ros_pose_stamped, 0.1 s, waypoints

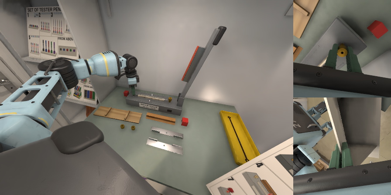R 353 -312 280, -41 28 -87, 72 -49 -50, 3. L 560 452 88, 2 -1 -100, 66 76 0, 20. Base. Head 37 39. Camera 174 51 484, 62 46 -63, 60 -80 0
right_pose: {position: {x: 0.3532, y: -0.3117, z: 0.2804}, orientation: {x: -0.854, y: -0.452, z: 0.122, w: 0.228}}
right_gripper: {position: 0.0027}
left_pose: {position: {x: 0.5604, y: 0.4524, z: 0.0881}, orientation: {x: 0.350, y: 0.937, z: -0.003, w: 0.010}}
left_gripper: {position: 0.0204}
base: {forward: 0.0000, left: 0.0000, turn_left: 0.000}
head: {pan: 0.641, tilt: 0.681}

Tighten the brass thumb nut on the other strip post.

right_pose: {position: {x: 0.3521, y: -0.3117, z: 0.2813}, orientation: {x: -0.852, y: -0.456, z: 0.123, w: 0.229}}
right_gripper: {position: 0.0003}
left_pose: {position: {x: 0.5593, y: 0.4536, z: 0.0882}, orientation: {x: 0.720, y: 0.694, z: 0.004, w: 0.009}}
left_gripper: {position: 0.0004}
base: {forward: 0.0001, left: -0.0003, turn_left: 0.000}
head: {pan: 0.624, tilt: 0.672}
